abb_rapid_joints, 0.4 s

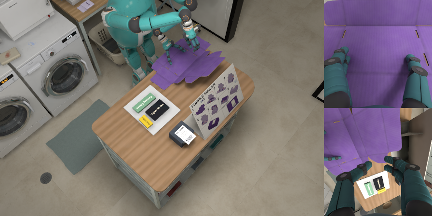R joints 120 35 -82 54 -81 89 -125, 612 -61 1194, 32 1 -95, 93 -18 31, 27, tips 0 -22 145, 12 22 147, -12 21 147. L joints 98 23 -104 120 -145 95 37, 428 2 900, 77 5 -63, 2 -100 -6, 126, tips 0 76 145, 12 -74 147, -12 -74 147. Torso joints 483. Base. Camera 1315 -1040 2575, -35 34 -87, 74 68 -4
T_ROB_R: MoveAbsJ [119.8,34.6,-81.5,53.5,-80.9,89.4,-124.7], vmax, fine, tool0;
T_ROB_R: g_MoveTo 26.8;
T_ROB_R: Set_thumb [0.0,-22.2,145.1];
T_ROB_R: Set_index [11.5,22.0,146.6];
T_ROB_R: Set_middle [-11.5,21.4,146.7];
T_ROB_L: MoveAbsJ [98.3,23.4,-104.2,119.8,-145.3,94.6,37.5], vmax, fine, tool0;
T_ROB_L: g_MoveTo 126.1;
T_ROB_L: Set_thumb [0.0,75.6,145.3];
T_ROB_L: Set_index [11.5,-73.8,146.6];
T_ROB_L: Set_middle [-11.5,-73.9,146.5];
Set_torso [483.4];
Set_base [0.0,0.0,0.0];

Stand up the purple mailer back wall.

T_ROB_R: MoveAbsJ [118.3,51.4,-80.9,69.3,-70.5,91.1,-87.2], vmax, fine, tool0;
T_ROB_R: g_MoveTo 29.6;
T_ROB_R: Set_thumb [0.0,-23.9,145.2];
T_ROB_R: Set_index [11.5,23.2,146.6];
T_ROB_R: Set_middle [-11.5,23.5,146.8];
T_ROB_L: MoveAbsJ [98.6,22.4,-104.5,118.6,-143.7,94.9,35.9], vmax, fine, tool0;
T_ROB_L: Set_thumb [0.0,74.1,146.1];
T_ROB_L: Set_middle [-11.5,-73.7,146.5];
Set_base [0.0,-0.2,0.0];
